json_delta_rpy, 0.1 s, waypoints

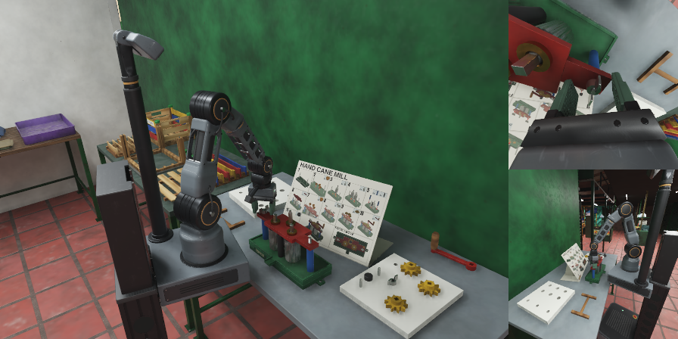R 333 163 166, 1 0 -100, -79 62 -1, 56. Base. Camera -99 -1101 918, 28 87 -40, 94 -33 -7

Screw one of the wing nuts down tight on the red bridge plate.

{"arm": {"position": {"x": -0.1, "y": 0.7, "z": -0.8}, "rotation": {"roll": 0.0, "pitch": 0.0, "yaw": 15.5}}}
